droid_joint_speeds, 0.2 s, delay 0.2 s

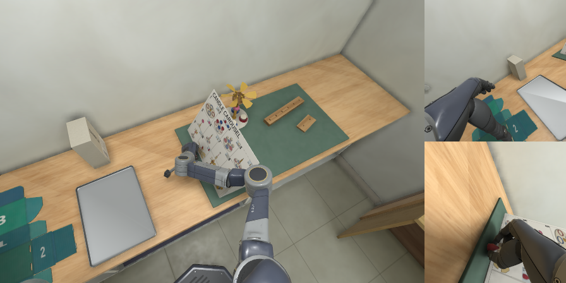R joints 48 74 -105 69 30 -67 51, 595 -424 27, -15 -48 -87, 95 -30 0, 3, tips 15 33 124, 16 58 125, 6 44 68, -10 40 60, -21 40 55. L joints -7 108 69 60 -49 -109 -54, 601 289 418, 2 -23 -97, -93 35 -10, 96, tips 15 12 123, 21 -106 124, 4 -106 125, -13 -107 122, -28 -104 102. Torso joints 566. Base. Camera 199 -142 981, 36 -36 -86, -66 -75 4

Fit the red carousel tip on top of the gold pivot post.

[0.04, 0.17, -0.04, 0.11, 0.16, -0.03, -0.03, 1.00, 0.000, 0.000, 0.000, 0.000, 0.000, 0.000, 0.000, 0.001, -0.011, 0.000, 0.000, 0.000, -0.001, 0.001, -0.005, 0.00, 0.00, 0.00, 0.00, 0.00, 0.00, 0.00, 0.00, 0.000, 0.000, 0.000, 0.000, 0.000, 0.000, 0.000, 0.000, 0.000, 0.000, 0.000, 0.000, 0.000, 0.000, 0.000, -0.001, 0.000, 0.000, 0.00]
